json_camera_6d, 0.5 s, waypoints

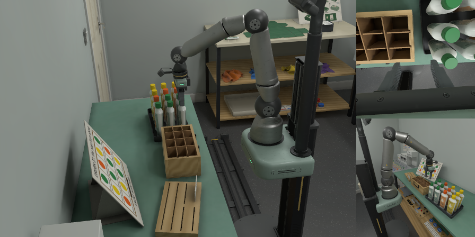R 13 -84 1869, 4 88 47, -14 -46 88, 54. Base. Camera 1032, -4 -88 -47
{"arm": {"position": [0.013, -0.084, 1.869], "rotation": [-0.989, 0.102, -0.106, -0.142, -0.461, 0.876], "gripper": 0.054}, "base": [0.000, 0.000, 0.000]}

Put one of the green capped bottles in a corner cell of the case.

{"arm": {"position": [0.016, -0.117, 1.935], "rotation": [-0.987, 0.106, -0.124, -0.160, -0.462, 0.873], "gripper": 0.054}, "base": [0.000, 0.000, 0.000]}
